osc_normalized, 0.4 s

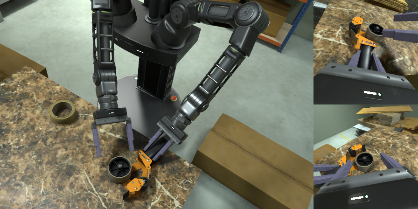R 655 281 98, 58 63 -51, 77 -63 11, 104. L 557 375 33, 74 -24 -63, -25 -97 8, 40. Camera 1024 563 930, -59 -25 -77, -52 85 12

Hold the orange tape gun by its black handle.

[-0.004, 0.000, 0.003, 0.000, 0.000, 0.000, -0.89, -0.006, -0.050, -0.067, -0.022, -0.101, 0.004, 0.99]
